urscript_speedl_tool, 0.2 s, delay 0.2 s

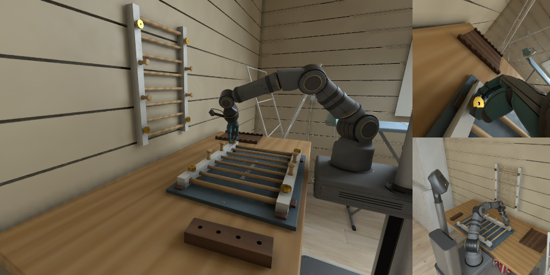R 122 249 929, -8 99 -10, 56 12 82, 18, tips 13 23 104, 20 53 105, 5 55 105. Base. Camera 309, 0 24 97, 100 0 0

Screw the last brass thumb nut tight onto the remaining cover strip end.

speedl(in_tool([0.006, -0.001, -0.001, -0.04, 0.23, 1.72]), a=5)
rq_move(245)
set_thumb([0.000, 0.000, 0.000])
set_index([0.000, 0.000, 0.000])
set_middle([0.000, 0.000, 0.000])
set_base([0.000, 0.000, 0.00])
